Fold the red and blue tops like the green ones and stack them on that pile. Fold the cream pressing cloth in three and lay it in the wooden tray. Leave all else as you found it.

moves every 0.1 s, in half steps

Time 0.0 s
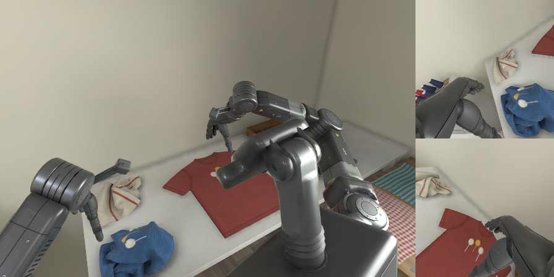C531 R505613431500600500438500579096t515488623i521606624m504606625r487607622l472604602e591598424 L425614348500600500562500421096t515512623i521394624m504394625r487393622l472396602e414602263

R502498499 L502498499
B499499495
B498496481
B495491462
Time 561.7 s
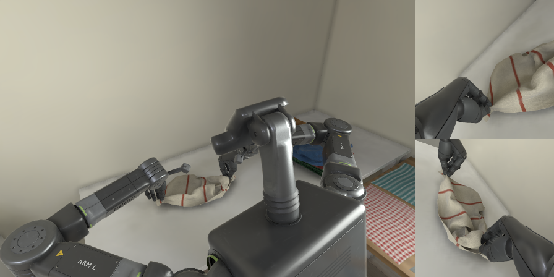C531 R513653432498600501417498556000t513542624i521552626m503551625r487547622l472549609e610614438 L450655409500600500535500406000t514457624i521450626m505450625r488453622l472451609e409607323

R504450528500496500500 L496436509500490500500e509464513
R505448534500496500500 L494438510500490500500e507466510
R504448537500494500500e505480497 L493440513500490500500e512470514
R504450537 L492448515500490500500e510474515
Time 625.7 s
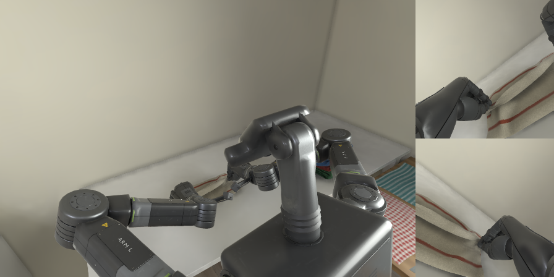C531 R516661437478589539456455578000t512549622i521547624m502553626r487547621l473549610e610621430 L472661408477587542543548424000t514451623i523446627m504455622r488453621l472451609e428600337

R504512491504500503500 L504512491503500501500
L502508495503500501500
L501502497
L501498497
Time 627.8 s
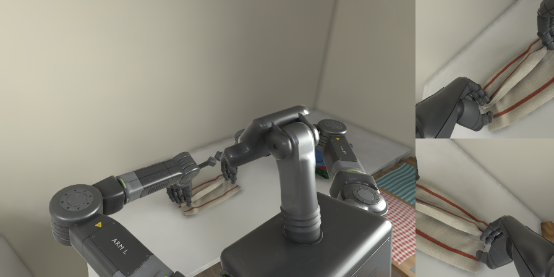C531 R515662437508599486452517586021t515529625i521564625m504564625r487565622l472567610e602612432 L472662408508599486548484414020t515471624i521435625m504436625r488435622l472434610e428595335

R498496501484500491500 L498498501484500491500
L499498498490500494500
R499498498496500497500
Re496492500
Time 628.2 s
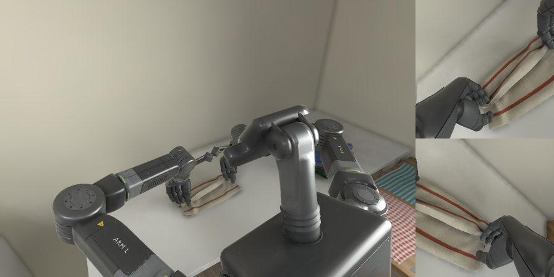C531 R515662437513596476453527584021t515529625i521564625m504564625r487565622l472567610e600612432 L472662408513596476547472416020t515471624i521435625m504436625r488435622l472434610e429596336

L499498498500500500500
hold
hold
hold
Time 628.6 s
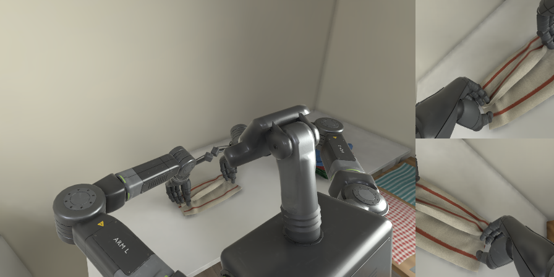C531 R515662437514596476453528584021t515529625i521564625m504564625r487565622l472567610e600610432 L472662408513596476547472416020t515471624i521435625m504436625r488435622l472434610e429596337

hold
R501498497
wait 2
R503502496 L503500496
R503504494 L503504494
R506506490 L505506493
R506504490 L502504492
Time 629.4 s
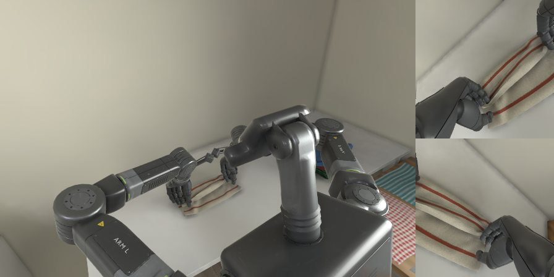C531 R516663436514596476453528584021t515529625i521564625m504564625r487565622l472567610e600611432 L473662408513596476547472416020t515471624i521435625m504436625r488435622l472434610e429596337

R507504487 L504502491
R507502487 L505500488e502492499
R509500484 L508500485e502492499
R509498484 L509498484
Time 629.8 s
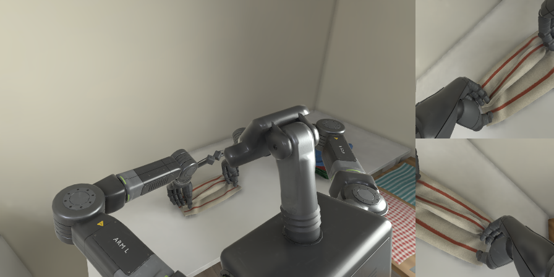C531 R517664434514596476453528584021t515529625i521564625m504564625r487565622l472567610e602612432 L474663406513596476547473416020t515471624i521435625m504436625r488435622l472434610e429595336

R510496481 L509500479
R510496481 L509498479
R511498478 L509498479
R511498478 L509498479
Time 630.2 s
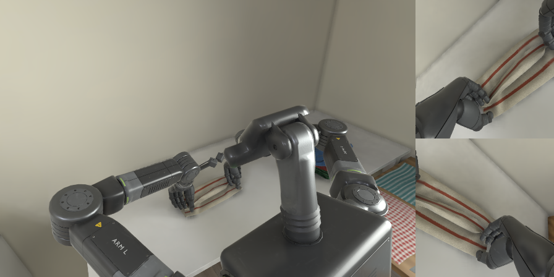C531 R519664430514596476453527584021t515529625i521564625m504564625r487565622l472567610e603612432 L476663402513596476547473416020t515471624i521435625m504436625r488435622l472434610e428595335

R512498480 L509498479
R511498483 L507498480
R509498484 L508498482
R508498485 L507498483
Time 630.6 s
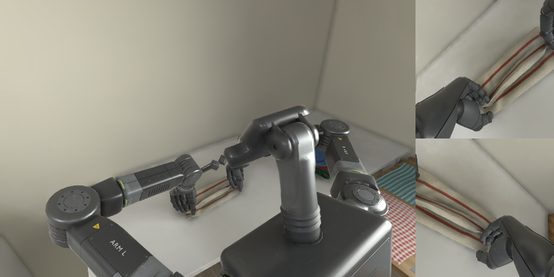C531 R521664427514596476453527584021t515529625i521564625m504564625r487565622l472567610e605612431 L477663399513596476547473416020t515471624i521435625m504436625r488435622l472434610e427595334

R508496485 L508496485
R508496485 L506496485
R507496487 L507496487
R505496488 L505498488
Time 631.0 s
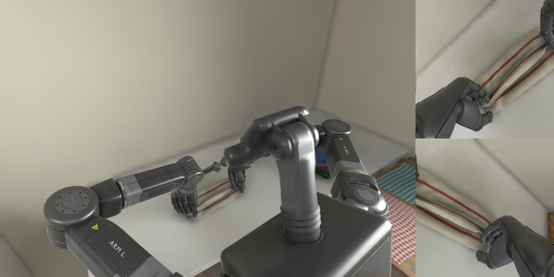C531 R523664425514596476453528584021t515529625i521564625m504564625r487565622l472567610e606612431 L479663396513596476547473416020t515471624i521435625m504436625r488435622l472434610e427594333

hold
hold
hold
R502488499504500503500 L499488498503500501500
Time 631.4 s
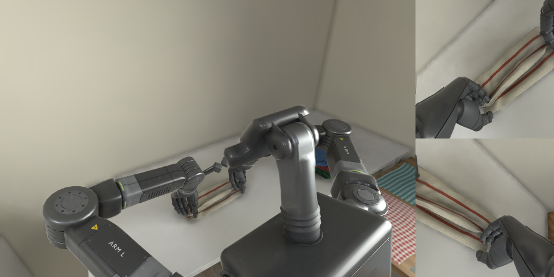C531 R523663424514596476453528584021t515529625i521564625m504564625r487565622l472567610e606612431 L479663396513596476547473416020t515471624i521435625m504436625r488435622l472434610e427594333

R502478499506500503500 L497478499506500503500
R503466501510500506500 L495466498509500504500
R504460503510500506500e509480495 L491462500510500506500
R506456506513500507500 L488458502513500507500
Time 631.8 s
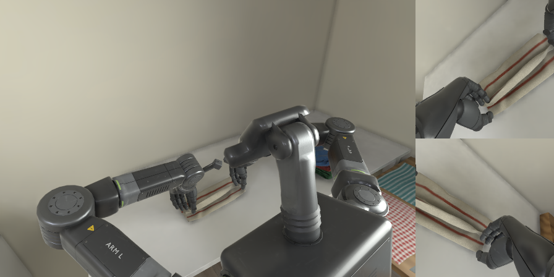C531 R523658425510598481452521585021t515529625i521564625m504564625r487565622l472567610e608610430 L478658396511598481548478415020t515471624i521435625m504436625r488435622l472434610e427592331

R507454508515500508500 L488456502515500510500
R509458509516500509500 L484458500516500509500e496478480
R509462509514500508500 L482460501515500508500e497480479
R509468509511500508500 L482466501513500507500e496484480
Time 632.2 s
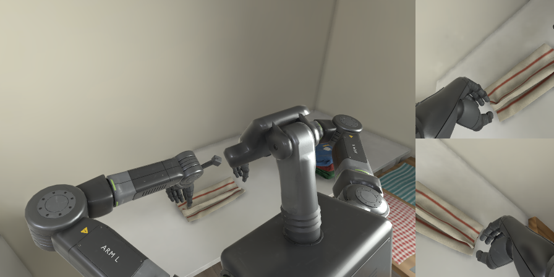C531 R525650427504600492451509587021t515529625i521564625m504564625r487565622l472567610e612607429 L474650397505600492549491413020t515471624i521435625m504436625r488435622l472434610e426587327

R507472508510500506500 L487472500510500506500e497490486
R506484506 L490484499e500492491
R501492502503500501500 Le498500496
hold
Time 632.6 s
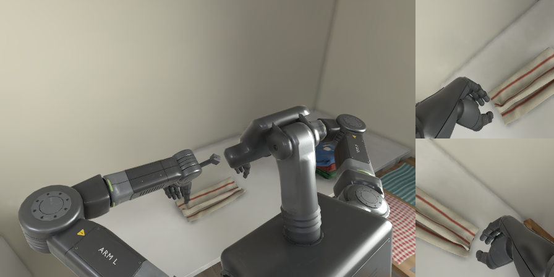C531 R526647429502600495451505587021t515529625i521564625m504564625r487565622l472567610e614606428 L473647398503600495549495413020t515471624i521435625m504436625r488435622l472434610e426586324

hold
hold
R494502494t500496499i500506500m500505500r500505499l500505500 L505502502t500506500i500495500m500494500r500495500l500494500
R487504493t500490499i500511500m500511500r500510499l500510500 L510504506501500502500t500511500i500489500m500489500r500489500l500489500
R482508492503500501500t500491500 L512508509503500501500t500516500i500484500m500485500r500486500l500485500
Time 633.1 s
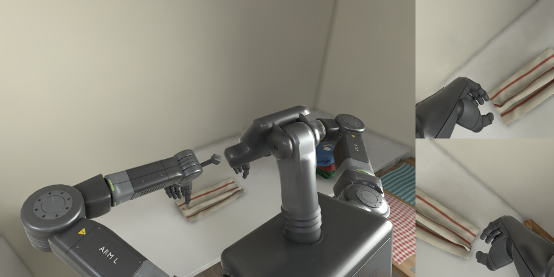C531 R525648428502600496451505587029t515525624i521569625m504569625r487569621l472571610e612606429 L474648398502600495549495413030t515476624i521431625m504430625r487430622l472428610e426586326

R480508493m500506500r500506500l500506499 L512508509m500488500r500488500l500488500
R480510493 L514510508503500501500
R480512493503500501500 L515512510
R480514493 L515514510503500501500
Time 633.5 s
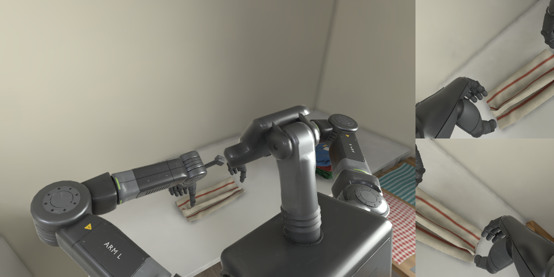C531 R521650427502600497451503587041t515519625i521575625m504575625r487575621l472577609e608607430 L476650401502600497549496413053t515487624i521419625m504419625r487419622l472416610e428587329

R479516491504500503500 L515518510503500501500
R482518492 L512520509504500503500
R484522491 L511522508504500503500
R487522493503500501500 L509522504e506510515
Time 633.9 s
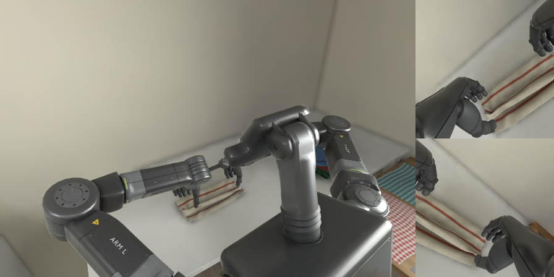C531 R517654426501600499451502587041t515519625i521575625m504575625r487575621l472577609e604608431 L478654403500600499549499413054t515488624i521419625m504418625r487418622l472416610e429589333

R493524495504500503500 L505522502503500501500e504510512
R495524496 L503522501e503510510
R498524496 L504526498503500501500e500514509
R498522496 L502524499e500516509
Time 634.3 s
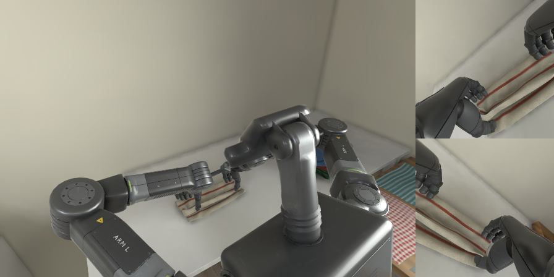C531 R516659426500600500451500587041t515519625i521575625m504575625r487575621l472577609e603611432 L479659404500600500549500413054t515488624i521419625m504418625r487418622l472416610e430591335

R499522498e496506502 L501524497e500514504
R499520498 L499520498
R499516498 L501516497
R501516497 L501516497
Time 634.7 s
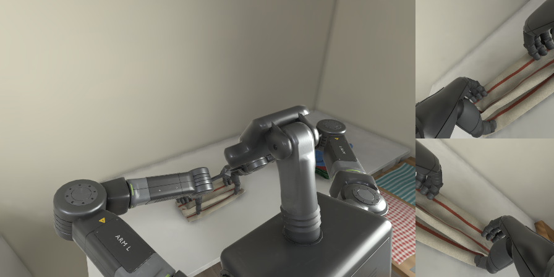C531 R516663426500600500451500587041t515519625i521575625m504575625r487575621l472577609e602612432 L479663404500600500549500413054t515488624i521419625m504418625r487418622l472416610e430593336

R501512497 L501514497
R501508497 L499508498
R501502497
hold
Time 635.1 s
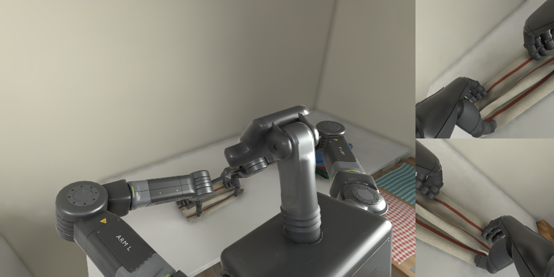C531 R516666426500600500451500587041t515519625i521575625m504575625r487575621l472577609e602613432 L480666404500600500549500413054t515488624i521419625m504419625r487418622l472416610e430594337

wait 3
R499498498
R499500498 L499500498
R499502498
L501502497
R501502497
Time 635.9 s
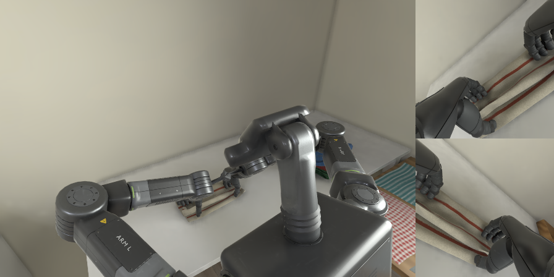C531 R516666426500600500451500587041t515519625i521575625m504575625r487575621l472577609e602614432 L479666404500600500549500413054t515488624i521419625m504419625r487418622l472416610e430595337

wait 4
R499502498 L499500498
hold
R501500497t500500499
Rt501500499
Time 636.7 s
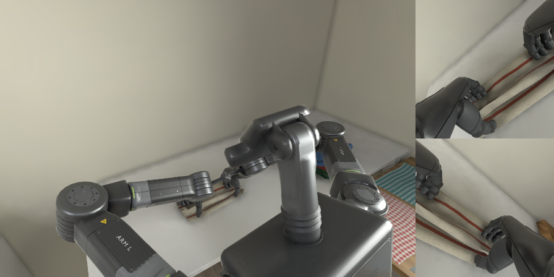C531 R516666426500600500451500587041t515519624i521575625m504575625r487575621l472577609e602614432 L479666404500600500549500413054t515488624i521419625m504419625r487418622l472416610e430595337

Ri500500501
hold
Rt500500501
hold
Lm501500500
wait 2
L502500499
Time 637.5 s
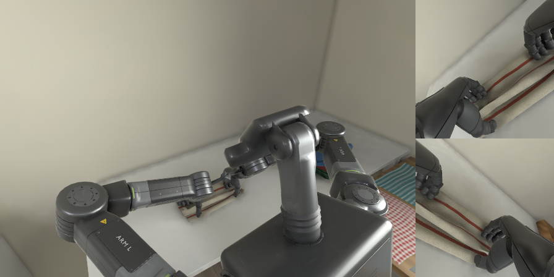C531 R516666426499600500451499587041t515519625i521575626m504575625r487575621l472577609e602614432 L479666404500600500549500413054t515488624i521419625m505419625r487418622l472416610e430595337

Ri499500500
Ri499500499
Rt499500499 L499500498m499500501
hold
Rm500500501
Ri501500500
R499500498 Lm500499500
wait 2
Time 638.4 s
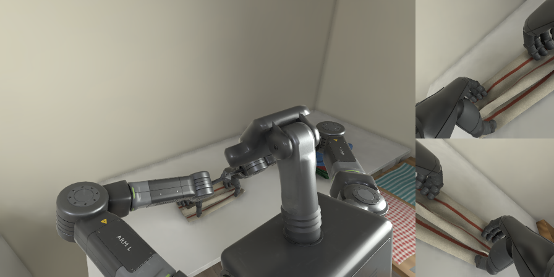C531 R516666426500600501451499587041t514519624i521575625m504574626r487575621l472577609e602614432 L480666404500600501549501413053t515488624i521419625m504419625r487418622l472416610e430595337

hold
R500500500t501494500i500506500m500508500r500506500l501504500 L497500499t500505500i500494500m500493500r500495500l500494499
R499500503t501488501i500512501m500515500r500512500l500512500 L496500502t500511500i500487500m500485500r500489500l501492499
R496500505t500483500i500516500m500523499r500516500l501513500 L496500505t500511500i500484499m500483499r500489500l501492498
R496500505t500486500i500513500m500523498r500513500l500510499 L496500505i500487499m500486499
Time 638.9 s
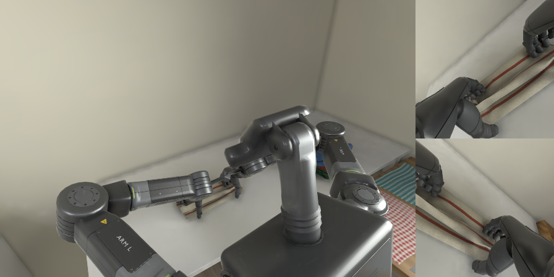C531 R515666427500600500451499587063t515508625i521586626m504587625r487586621l472589609e602614432 L479666404500600501549501413074t515497624i521407625m504407625r487409622l473409608e430595337

R496500505t500492500i500510499m500518498 L496500505i500497500m500491500l500496499
R496500505i500504500l500504499 L497498504i500503500m500496500l500498500
R496498505i500502500m500503500 L497498504m500499500l500499500
R496498505m500493502 L497498504i500503500m500502500
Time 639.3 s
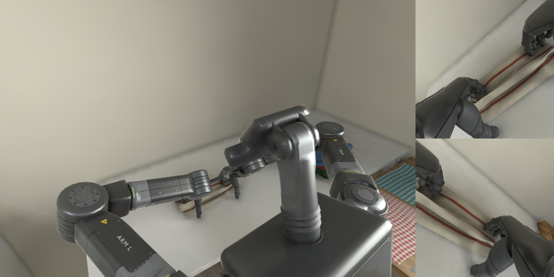C531 R514667428500600500451500587084t515500624i521595625m504604624r487593621l473593608e602614432 L478667406500600500549500413081t515500624i521406625m504400624r487407622l473406607e430595337

R497498504m500490502 L497498504m500503500
R497498504i499500500m500491501 Lm500504501
R497500504i500499500m500492501 Lm500504501
R497500504 Lm500504501
